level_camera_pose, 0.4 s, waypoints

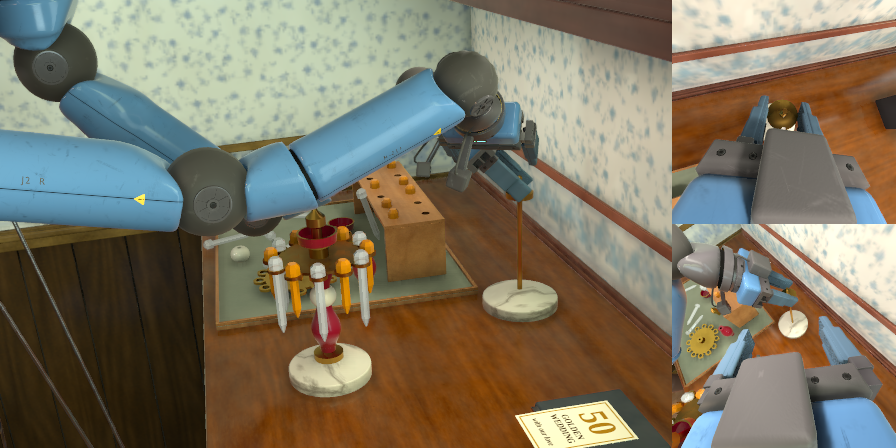R 197 326 1076, 29 61 74, 93 0 -36, 94. L 262 424 1204, 68 71 -18, -25 -1 -97, 43. Base. Camera 637, -3 36 93, 100 8 0
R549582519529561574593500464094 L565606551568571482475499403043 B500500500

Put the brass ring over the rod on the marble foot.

R549581519 L566633551569570482475499403028
